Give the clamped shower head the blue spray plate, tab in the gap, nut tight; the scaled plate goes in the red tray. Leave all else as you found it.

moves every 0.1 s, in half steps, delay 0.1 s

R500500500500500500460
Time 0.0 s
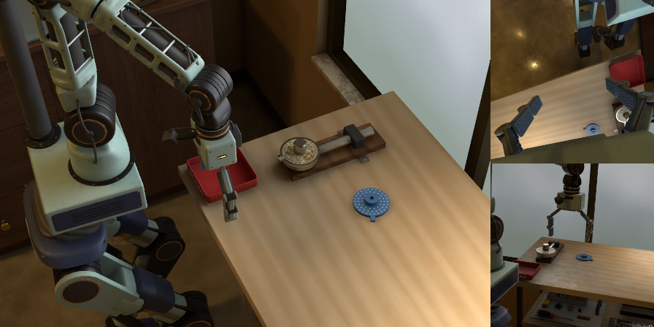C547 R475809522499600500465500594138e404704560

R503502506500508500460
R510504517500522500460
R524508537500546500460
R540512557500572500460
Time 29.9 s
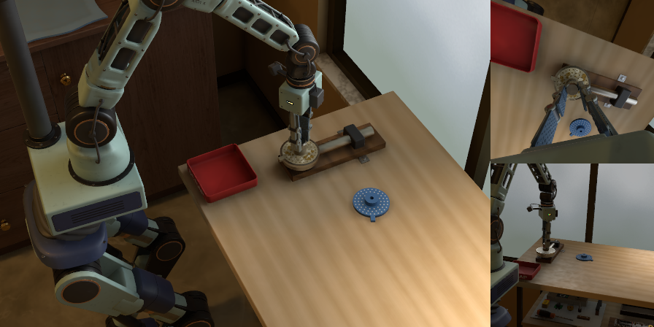C547 R520841591500600500543500590029e452717573

R498500500498386500500
R498500500498384500500
R500500498498382502500
R500500498498384502500
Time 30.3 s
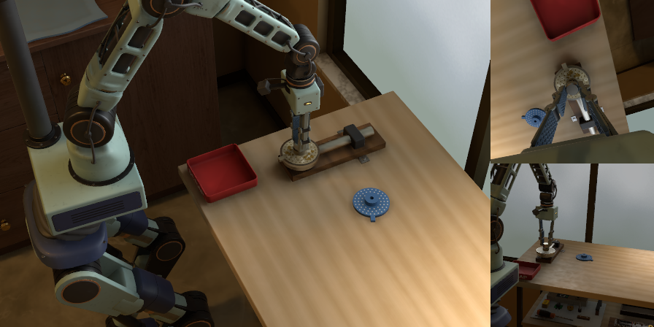C547 R520841591501600500459500591029e453717568

R500500498500384500500
R500500498500386500500
R500500498498386500500
R500498498498384500500
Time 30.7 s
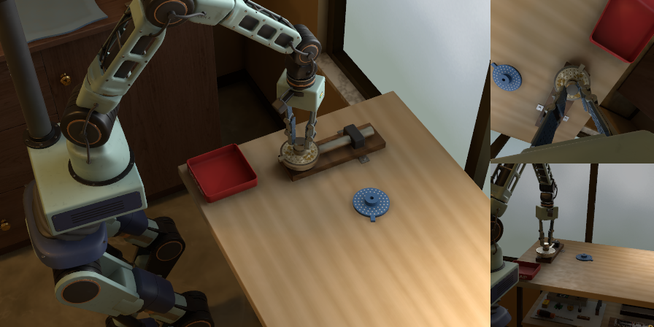C547 R520841591500600500404500527029e455719562

R500498498500382500500
R500498498500384500500e508510461
R500496498500386498500
R500496498500384498500
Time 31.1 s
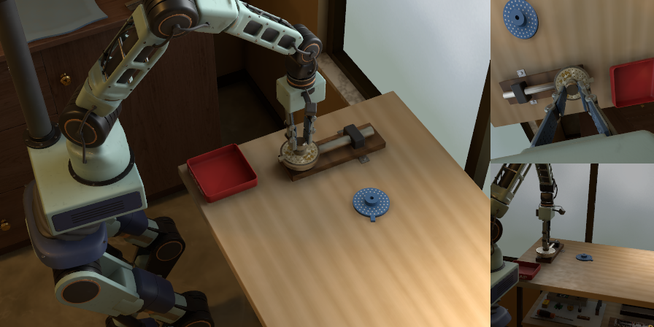C547 R520841591500600500417499445029e457720555

R500496498500384500500
R500494498500386500500
R500494498500386500500
R500498500500388500500
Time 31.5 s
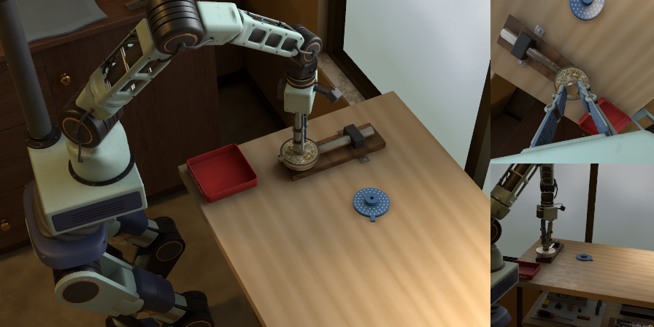C547 R520841591500600500489500401028e459723547

R500502500500410500500
R500500500500436500500e512520465
R500500500500466500500
hold
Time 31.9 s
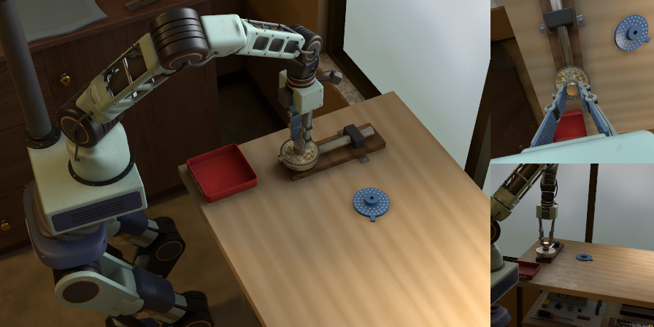C547 R520840591500600500553500415028e462727540

hold
hold
R500494502500500500490e499502494
R500488502e497504488
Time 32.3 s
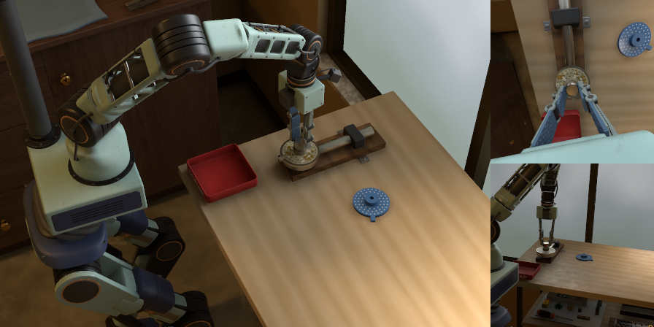C547 R520840590500600500557500418028e462728539

R500480500e496502485
R500476498500504500500e493500487
R509480489500518500500
R521486474500538500500
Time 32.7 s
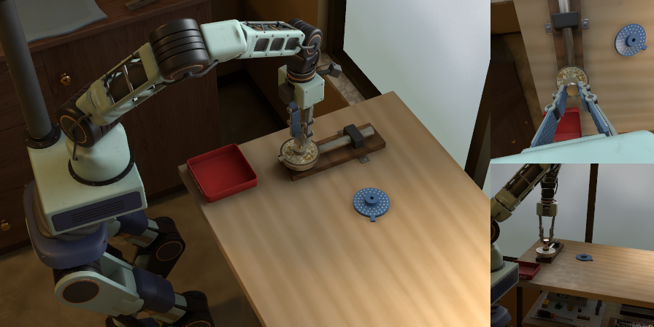C547 R520836590500600500555500416028e462729537

R540494452500564500500
R554498432500586500500
R563502423500598500500
R561512424500602500500
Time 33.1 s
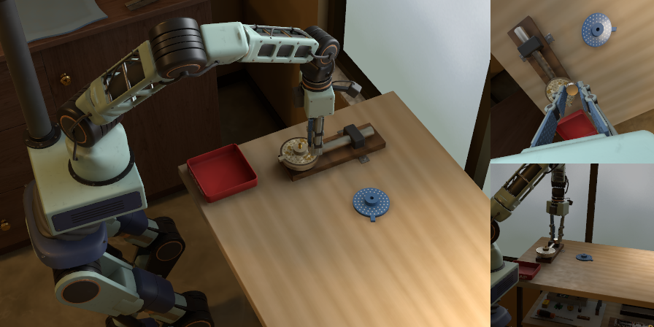C547 R530835579499600500506500400028e461728537

R545536443500606498500
R528562463498604498500
R514576485498594498500
R504580496500582500500
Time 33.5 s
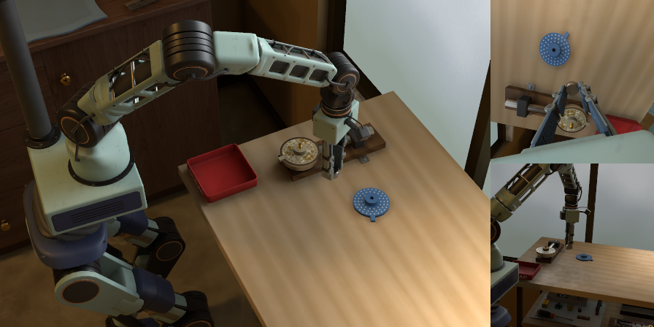C547 R538844568500600500435500424028e466731538

R498568500500554500500
R498548500500524498500
R498530502500508498500
R500516500500502500520
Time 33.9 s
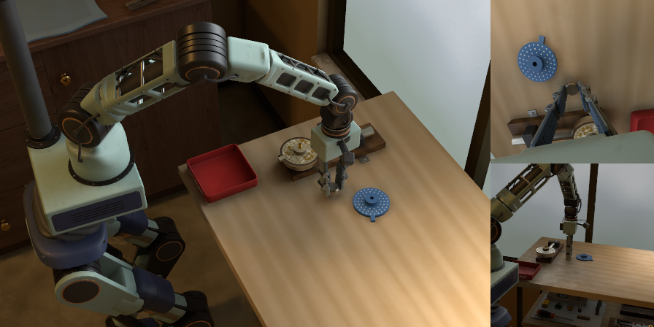C547 R538858568500600500413500450028e471736542

hold
hold
R500500500
hold
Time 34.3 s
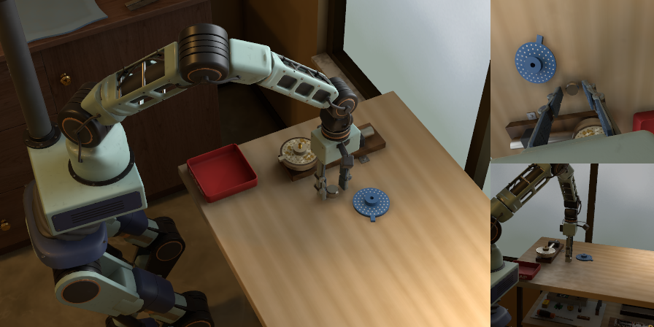C547 R538859568500600500413500451048e472737542

hold
R500484500500504500500
R500462500500512500500
R500432500500540500500
R498410502500570500500
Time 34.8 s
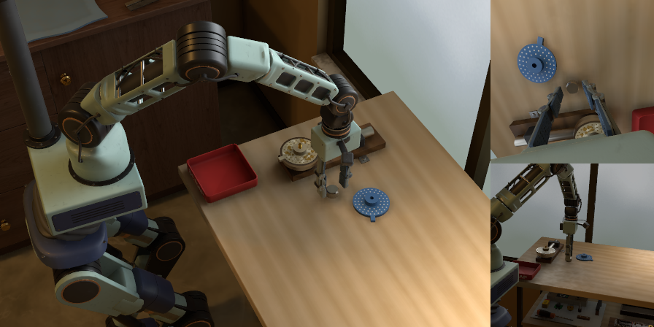C547 R538855568500600500411500454048e470735542

R486412517500590500500
R472430533500602502500
R453460559502610502500
R439484580502610500500
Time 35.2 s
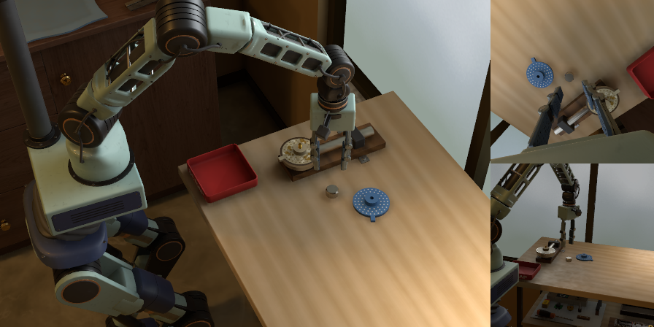C547 R535838572500600500401500515048e461724551

R434496583500602500500
R442502572500590502500
R463518544502568502500
R481534522502550502500
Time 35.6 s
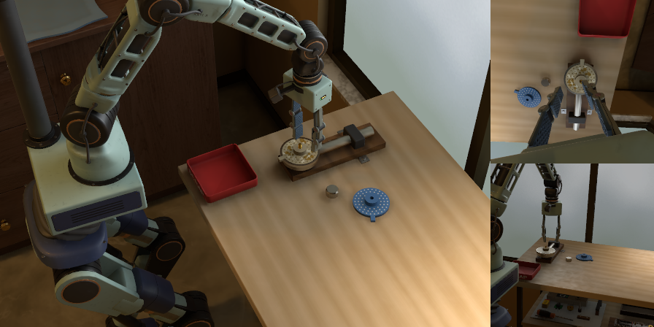C547 R522836588501600500438501578048e453717563

R495544508500528500500
R500544502
R498532500
R500516500502500500500
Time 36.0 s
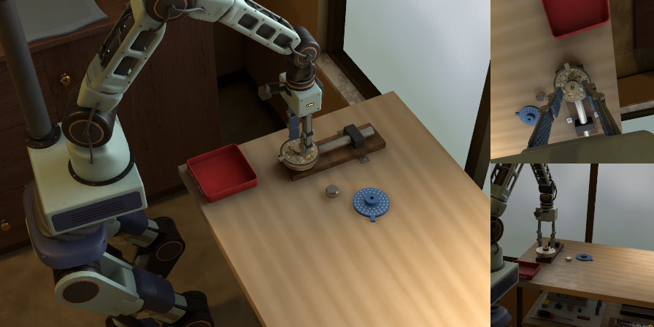C547 R520844591500600499458501591048e456719567

R500506500
R502504500
R500502500
hold
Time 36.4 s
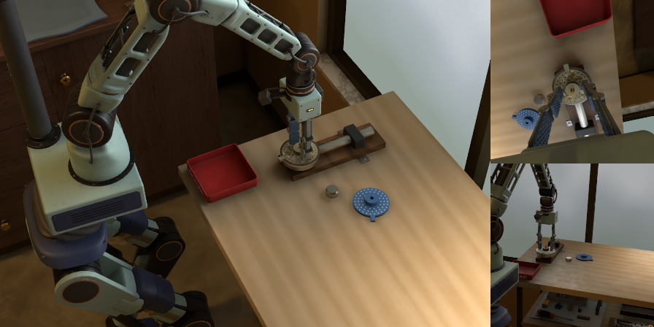C547 R520847591500600500459500591048e457719566

hold
R500500500500500500474
R502502502
hold
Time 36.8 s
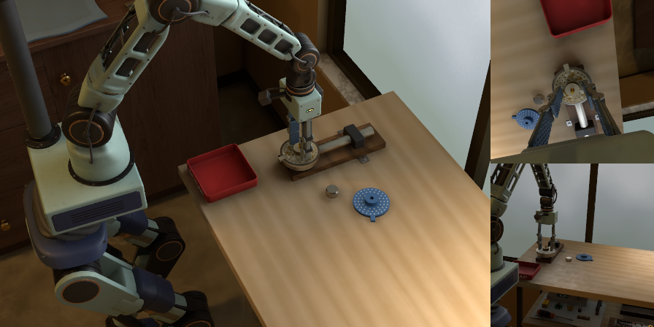C547 R520847591500600500458500591044e457719566

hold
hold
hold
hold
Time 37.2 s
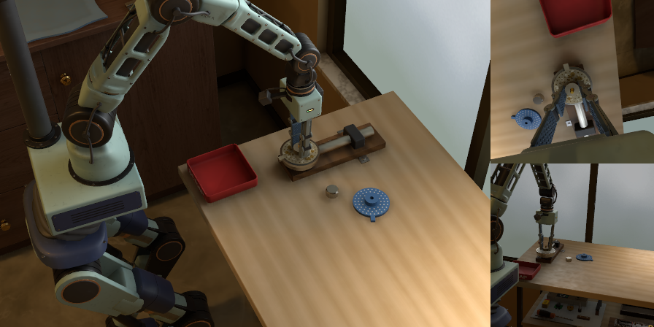C547 R520847591500600500458500591031e457720567

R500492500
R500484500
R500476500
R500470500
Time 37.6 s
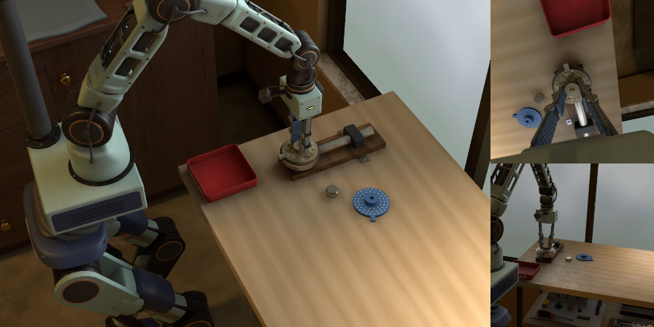C547 R520845591500600500458500591031e456719566

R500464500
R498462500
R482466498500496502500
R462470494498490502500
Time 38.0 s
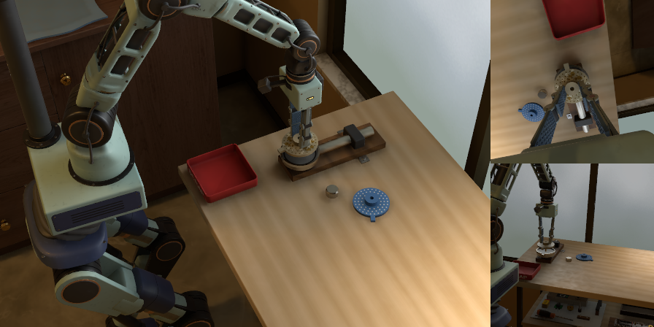C547 R520837591500600500458500591032e452716566

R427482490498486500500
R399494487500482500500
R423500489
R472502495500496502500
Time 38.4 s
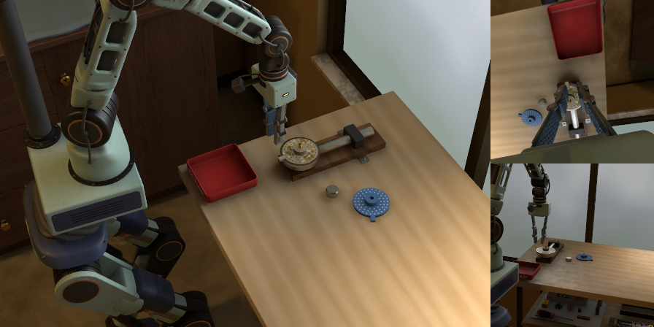C547 R503834589501600500448500586022e439710566

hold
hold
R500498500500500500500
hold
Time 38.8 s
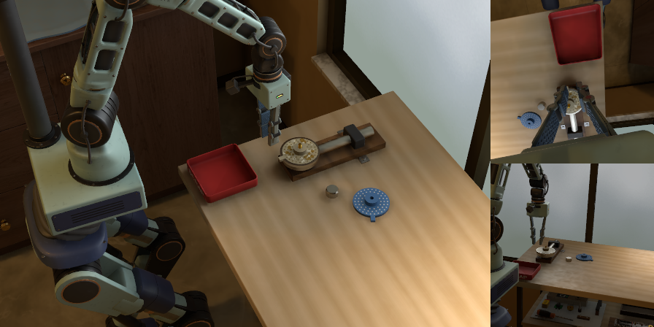C547 R502834589500600500448500585022e437709566

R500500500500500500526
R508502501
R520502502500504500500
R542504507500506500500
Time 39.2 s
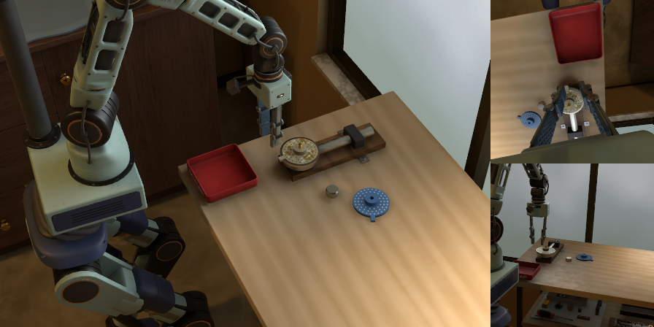C547 R503834589500600500448500586040e437709566

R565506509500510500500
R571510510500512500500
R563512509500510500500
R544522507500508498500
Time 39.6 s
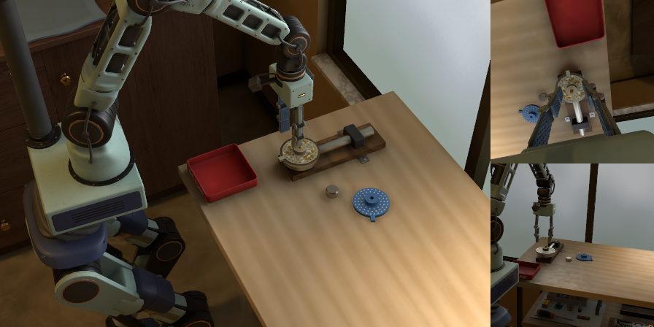C547 R516836591499600500455500589048e447714566

R522538502500506498500
R506546501
R500540500
R498526500
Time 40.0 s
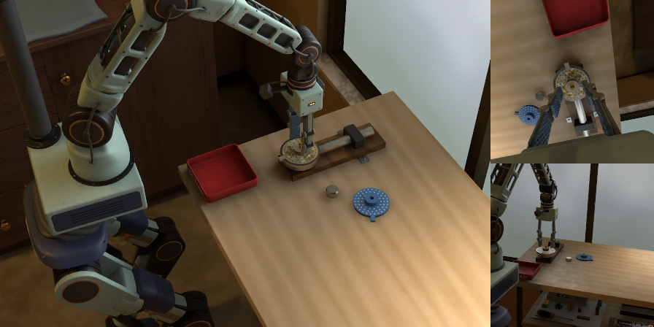C547 R520844591500600500458500591048e455718567

R498516500
R500508500
hold
hold
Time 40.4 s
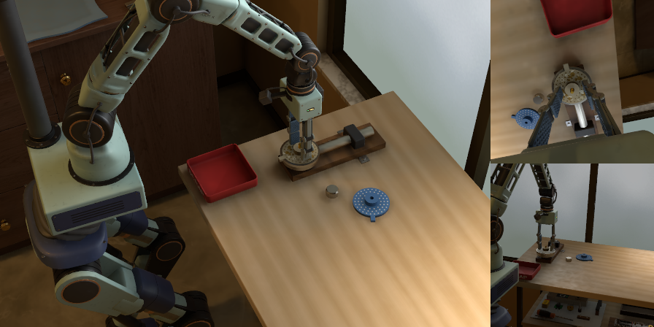C547 R520847591500600500458500591048e457720567

R500500500500502500474
hold
hold
R502500500
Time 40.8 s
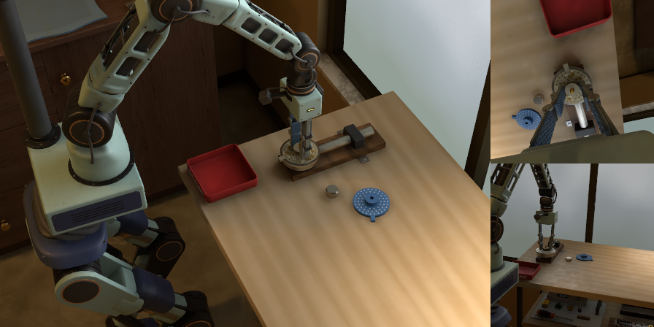C547 R520847591500600500459500591032e457720567

hold
hold
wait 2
R500494500
R500486500
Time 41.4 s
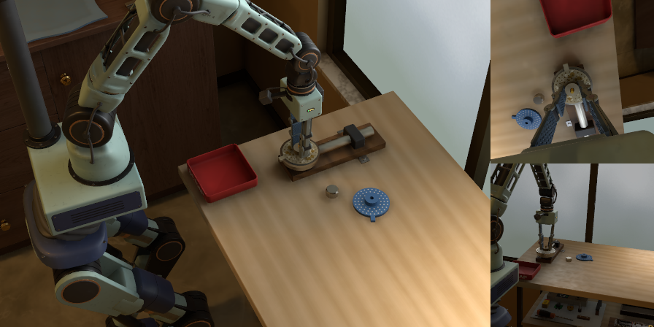C547 R520847591500600500459500591031e457720567

R500476500
R500468500
R500464500
R498462500500498500500
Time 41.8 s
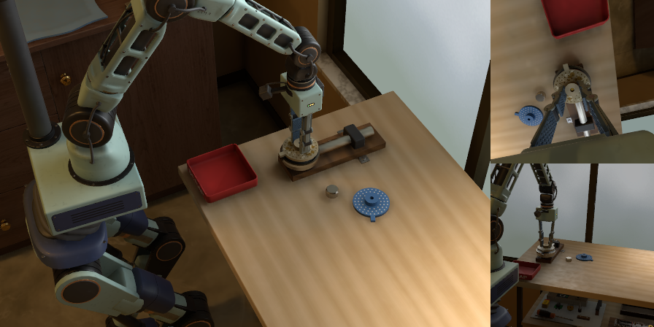C547 R520842591500600500458500591031e455718567

R484466498500494500500
R462472496500490500500
R427482490500488500500
R397494486500484500500
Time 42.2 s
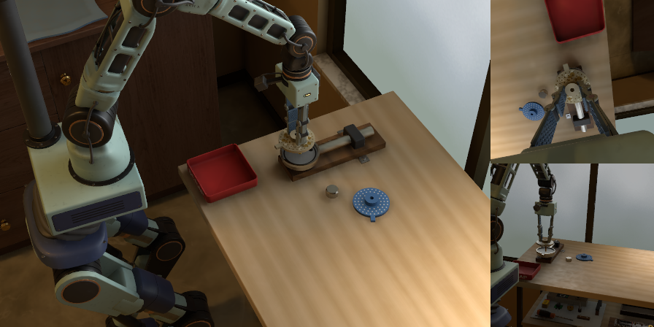C547 R516835591500600500455500589031e448714566

R379500482500480500500
R375500482500480502500
R379500482500482504500
R387506483500482504500
